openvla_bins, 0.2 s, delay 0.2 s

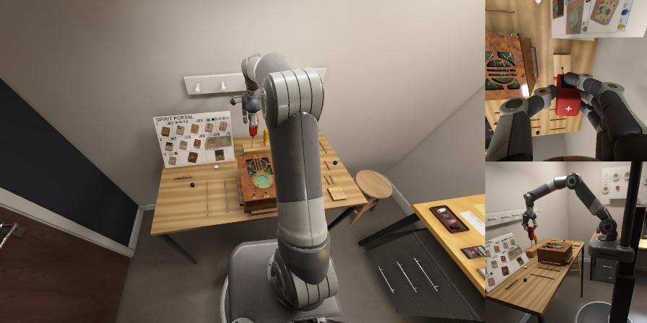R 46 -210 879, 1 51 86, -14 -85 50, 35, tips 0 -27 174, 30 5 171, 0 31 179, -30 29 178. Base. Head -5 50. Camera 822, 0 -64 -77

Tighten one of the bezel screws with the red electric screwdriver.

128 124 112 128 131 131 33 128 128 129 128 128 128 128 127 127 128 128 128 128 128 128 128 128
